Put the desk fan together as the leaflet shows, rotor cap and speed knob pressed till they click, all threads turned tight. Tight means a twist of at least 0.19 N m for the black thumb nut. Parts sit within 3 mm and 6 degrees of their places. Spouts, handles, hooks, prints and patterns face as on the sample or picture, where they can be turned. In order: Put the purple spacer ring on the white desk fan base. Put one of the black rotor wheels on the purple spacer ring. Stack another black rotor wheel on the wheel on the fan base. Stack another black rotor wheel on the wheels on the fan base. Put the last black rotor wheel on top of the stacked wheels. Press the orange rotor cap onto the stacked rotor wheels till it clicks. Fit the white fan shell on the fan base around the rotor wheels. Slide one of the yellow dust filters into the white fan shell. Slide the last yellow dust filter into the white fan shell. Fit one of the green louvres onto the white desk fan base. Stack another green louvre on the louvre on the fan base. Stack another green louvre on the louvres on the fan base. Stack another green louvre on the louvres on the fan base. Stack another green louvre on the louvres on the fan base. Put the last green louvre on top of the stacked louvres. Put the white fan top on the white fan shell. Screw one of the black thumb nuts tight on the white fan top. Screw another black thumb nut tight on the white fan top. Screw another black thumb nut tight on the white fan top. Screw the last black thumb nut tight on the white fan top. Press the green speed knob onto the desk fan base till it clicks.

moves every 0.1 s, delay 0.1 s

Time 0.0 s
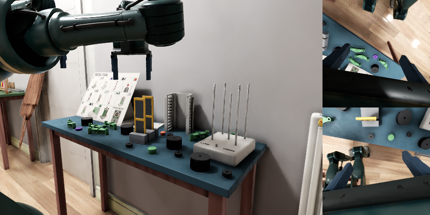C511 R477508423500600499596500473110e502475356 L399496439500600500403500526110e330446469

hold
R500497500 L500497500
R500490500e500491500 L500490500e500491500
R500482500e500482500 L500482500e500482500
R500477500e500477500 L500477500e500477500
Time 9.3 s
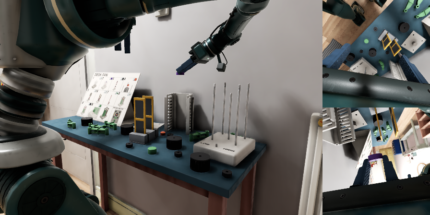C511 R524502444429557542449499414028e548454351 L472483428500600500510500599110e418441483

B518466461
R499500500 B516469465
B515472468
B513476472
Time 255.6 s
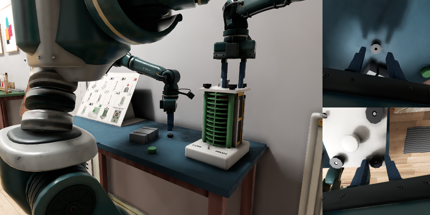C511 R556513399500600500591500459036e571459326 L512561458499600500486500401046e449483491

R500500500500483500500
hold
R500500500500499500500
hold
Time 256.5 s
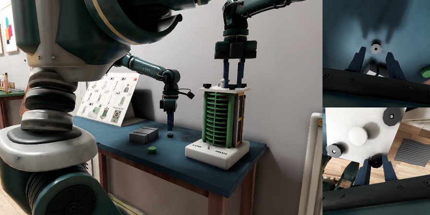C511 R556513399500600500598500480026e571459326 L512560458499600500486500401046e449483491

R500500500500500500491
hold
R500500500500514501500
R500500500500536501500
R500500500500550501500e500498499
R500500500500554501500
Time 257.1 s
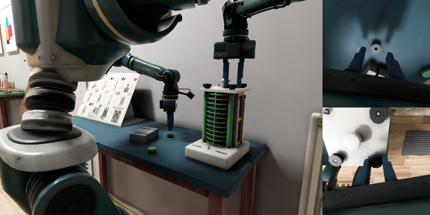C511 R556513399500600500586499448026e571459326 L512560458499600500486500401046e449483491

R500500500500555501500
R500500500500555501500e499496500
R500500500500555501500
R501500500500555501500
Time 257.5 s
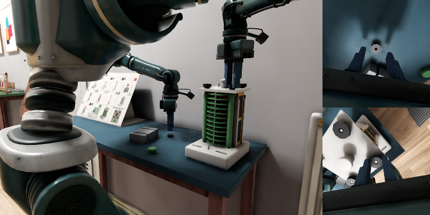C511 R556513399501600499522499403026e571458326 L512561458499600500486500401046e449483491

R501500500501556501500
R501500499501555500500
R501500499500555500500
R501500499500555500500e500496497
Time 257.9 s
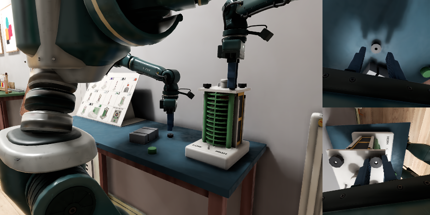C511 R556513399500600499445499417026e571458326 L512560458499600500486500401046e449483491

R501500499500555500500
R500500499500555500500
R500500498500554500500
R500500498500555501500
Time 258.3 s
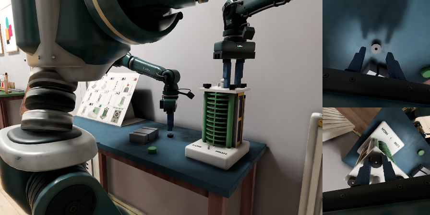C511 R556513399500600499401500483026e571457326 L512561458499600500486500401046e449483491

R500500498500555501500e499496498
R500500498500555501500
R499500498500555501500
R499500498500555501500
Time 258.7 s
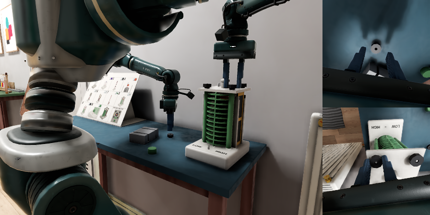C511 R556513399501600500420501559026e570456326 L512561458499600500486500401046e449483491

R499500498500555501500
R499500499500554501500e500497499
R499500499500554501500
R498500499501555501500
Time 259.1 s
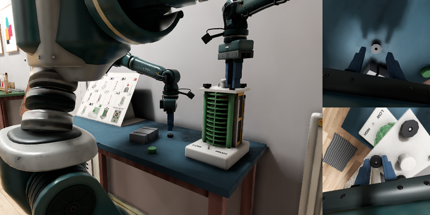C511 R556513399501600499487501599026e570455326 L512560458499600500486500401046e449483491

R498500499501555501500
R498499499501554501500e499497497
R498499500501554501500
R499499500501554501500
